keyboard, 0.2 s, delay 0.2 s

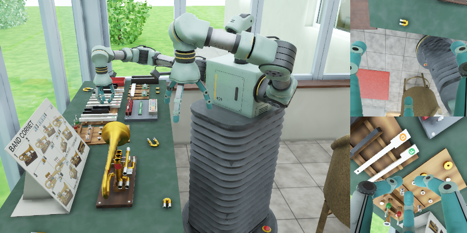R -365 590 1454, 0 100 1, 50 0 -87, 24, tips 0 -20 146, 17 10 146, -17 10 147. L 30 375 864, 0 100 0, -67 0 75, 142, tips 0 82 147, 71 -41 147, -71 -41 147. Base. Camera 735, 0 43 90, 100 0 0

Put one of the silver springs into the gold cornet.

R> x1 L> d1 B 14 6 1.6
